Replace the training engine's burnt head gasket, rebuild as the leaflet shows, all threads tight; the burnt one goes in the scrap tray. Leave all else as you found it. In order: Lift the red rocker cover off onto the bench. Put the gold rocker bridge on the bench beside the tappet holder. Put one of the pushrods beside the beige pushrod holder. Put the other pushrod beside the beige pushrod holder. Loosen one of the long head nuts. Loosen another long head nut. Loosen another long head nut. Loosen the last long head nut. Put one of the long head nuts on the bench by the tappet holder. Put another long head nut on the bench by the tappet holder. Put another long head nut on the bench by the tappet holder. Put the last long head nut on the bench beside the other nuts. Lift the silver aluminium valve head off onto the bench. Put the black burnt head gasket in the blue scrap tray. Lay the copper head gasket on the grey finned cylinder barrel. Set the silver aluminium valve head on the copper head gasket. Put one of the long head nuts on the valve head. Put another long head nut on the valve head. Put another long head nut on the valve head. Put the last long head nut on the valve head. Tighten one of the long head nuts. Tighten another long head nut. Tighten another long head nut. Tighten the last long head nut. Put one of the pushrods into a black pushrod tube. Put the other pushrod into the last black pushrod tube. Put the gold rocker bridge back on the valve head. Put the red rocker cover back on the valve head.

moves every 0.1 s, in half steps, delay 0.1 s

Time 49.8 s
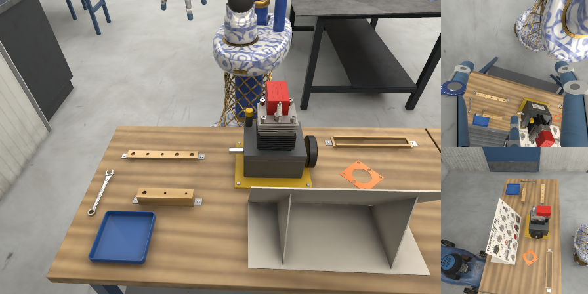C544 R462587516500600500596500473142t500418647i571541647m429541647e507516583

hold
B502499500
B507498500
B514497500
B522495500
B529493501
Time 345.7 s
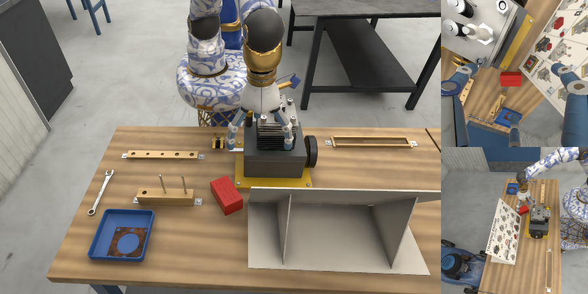C544 R512618387500600500495500400135t500425646i565538646m435538646e494530463

R501502503
hold
hold
R509500497
R518500490
R525500476
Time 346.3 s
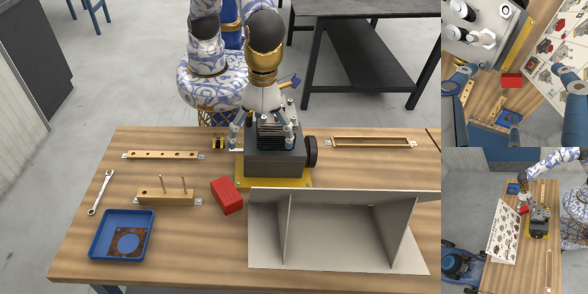C544 R514619388500600500495500400135t500425646i565538646m435538646e495530463

R527498465
R527498463t500506502
R519498467t500515505
R495506482t500518506
R484502502t500509503
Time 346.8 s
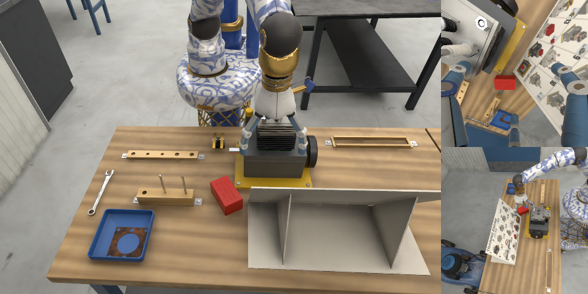C544 R519619382500600501495501400138t500420645i565538646m435538646e498536457

R490496519t500500501
R496498528t500496499
R497500529
R494502532t500490497
R490502529t500484496
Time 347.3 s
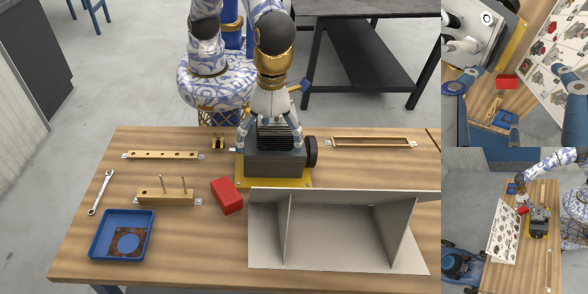C544 R517619385500600499494499400125t500439649i565538646m435538646e496532461

R487504527t500477495
R486504522t500470494
R483504518t500464492
Rt500459490
Rt500456488
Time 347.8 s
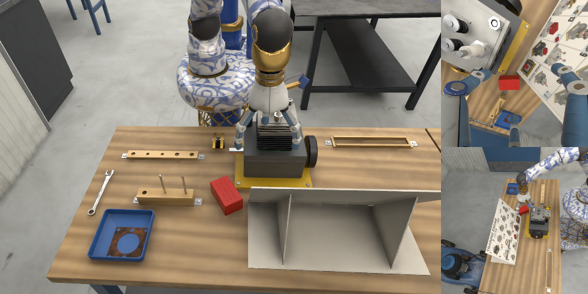C544 R517618387501600499492499400120t500446649i565538646m435538646e496531463

Rt500455486
Rt500456485
R506504520t500455484
R503504521t500455483
R500504522t500454482
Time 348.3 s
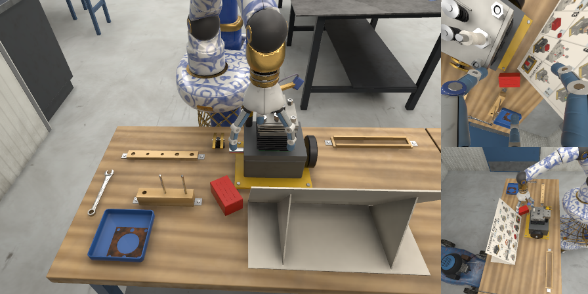C544 R514619386500600498494498400124t500440649i565538646m435538646e495530463

R499504523t500454482
R498498513t500482491
R492500497t500518509
R491500496t500526513
R492500495t500522510
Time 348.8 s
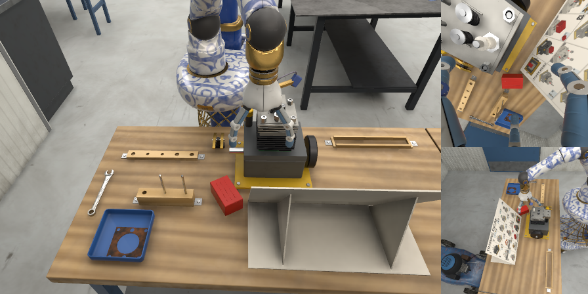C544 R513619389500600500495500400142t500402636i565538646m435538646e494530464

R493498488
R497492479
R503486473
R503488481
hold
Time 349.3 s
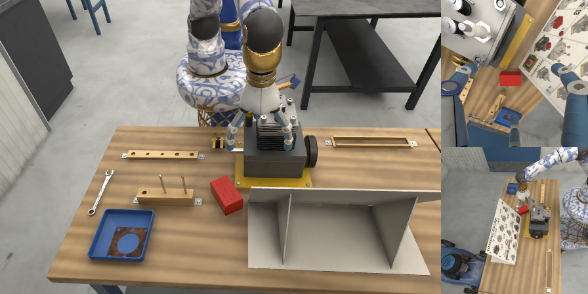C544 R512617385500600500495500400135t500424646i565538646m435538646e494532461

hold
hold
R500492500
R499482504
R501472520
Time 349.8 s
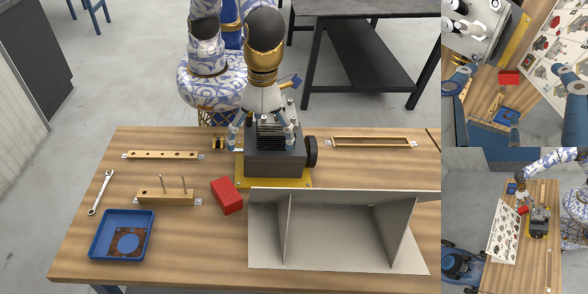C544 R512616384500600500495500400135t500424646i565538646m435538646e494532461

R504468538
R505468561
R506474578
R507480581502500501500
R506488571
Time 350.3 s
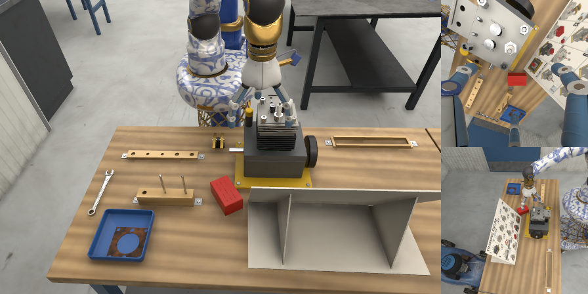C544 R514608400500600499495499400135t500424646i565538646m435538646e491523476

R503510550
R502530530
R501542513
R501544503
R500538500
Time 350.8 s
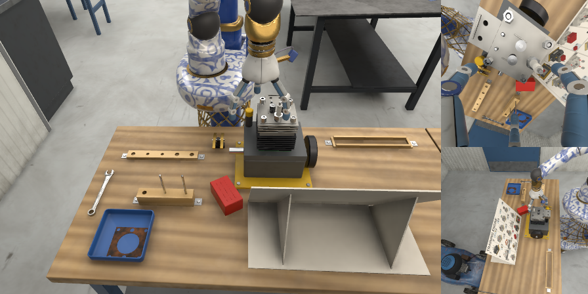C544 R514614407500600500495500400135t500424646i565538646m435538646e490521480

R500526500
R499512502
R499504502
hold
hold
R512498493
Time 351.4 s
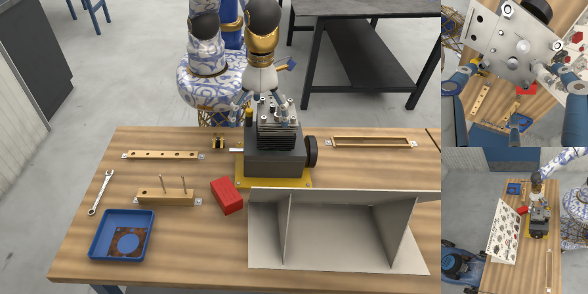C544 R514619408500600500495500400135t500424646i565538646m435538646e491522478

R523498487
R528500475
R529498466t500502501
R522498462t500507502
R510500466t500514504
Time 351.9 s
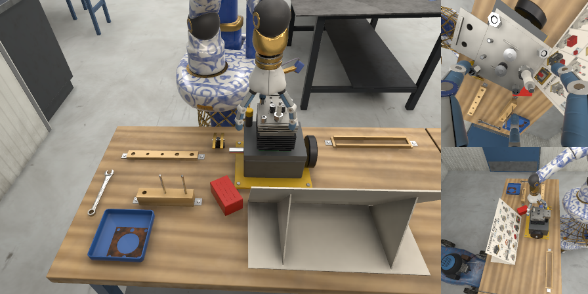C544 R520619403500600500495500400142t500413643i565538646m435538646e495525472

R491502485t500514504
R483498508t500504501
R476498525t500498500
R474498533
R477500535
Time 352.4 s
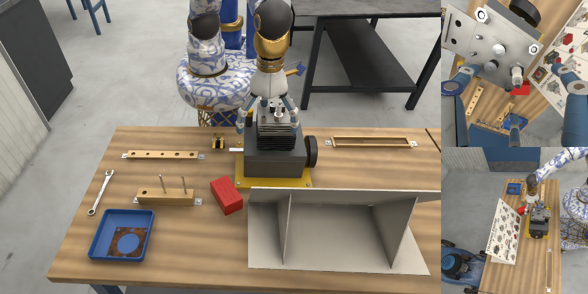C544 R518619402500600500494500400131t500431648i565538646m435538646e493524473

R488502533t500488497
R508500517t500485496
R519500496t500490497
R523500477t500499500
R525500466t500503501
